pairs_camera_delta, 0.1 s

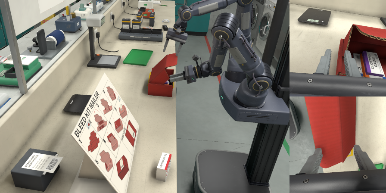R 148 -254 1516, -28 81 51, -95 -30 -5, 64. L 146 -96 1423, -95 23 22, 7 -54 84, 26. Base. Camera 744, 3 -87 -50

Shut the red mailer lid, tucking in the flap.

R: position x=+0 y=+0 z=+0 rotation rx=+0.0 ry=+0.0 rz=+0.2 grip=+1 | L: position x=-16 y=+8 z=-31 rotation rx=-3.1 ry=+7.2 rz=-0.3 | base forward=+0 left=+0 turn_left=+0.0
